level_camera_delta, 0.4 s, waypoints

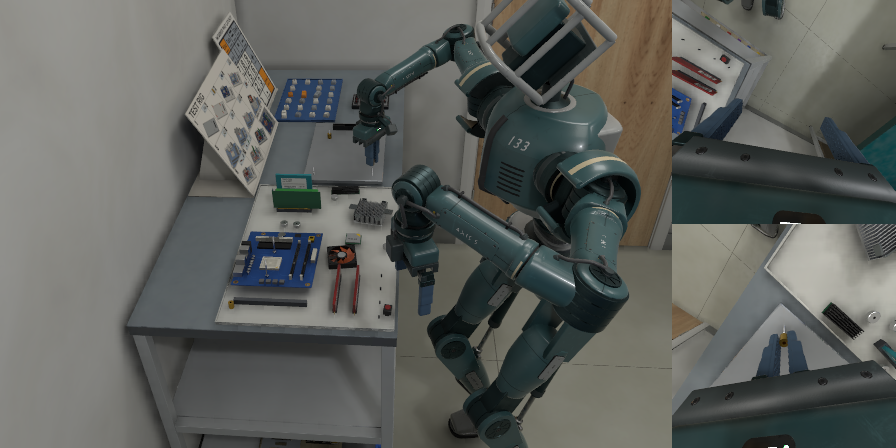R 61 995 1565, 0 100 0, -66 0 -75, 12. L 102 802 843, 0 100 0, 25 0 -97, 110. Base. Camera 1916, -3 62 79, 100 4 0

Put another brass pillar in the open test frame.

R500505499500500500489 L500500500 B500500500
